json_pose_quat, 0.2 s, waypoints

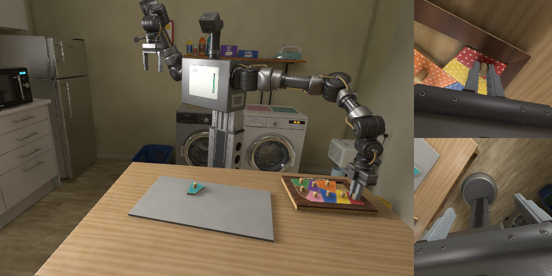R 360 -140 473, 0 0 -100, 0 -100 0, 110. L 93 808 44, 0 0 -100, 63 78 0, 14. Base. Camera 1127 900 543, -72 -62 -32, -66 75 5
{"right": {"position": [0.360, -0.140, 0.473], "rotation": [0.000, -1.000, 0.000, 0.000], "gripper": 0.110}, "left": {"position": [0.093, 0.808, 0.044], "rotation": [0.001, -0.335, -0.942, 0.002], "gripper": 0.014}, "base": [0.000, 0.000, 0.000]}

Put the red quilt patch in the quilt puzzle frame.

{"left": {"rotation": [0.001, -0.339, -0.941, 0.002], "gripper": 0.027}, "base": [0.000, 0.000, -0.001]}
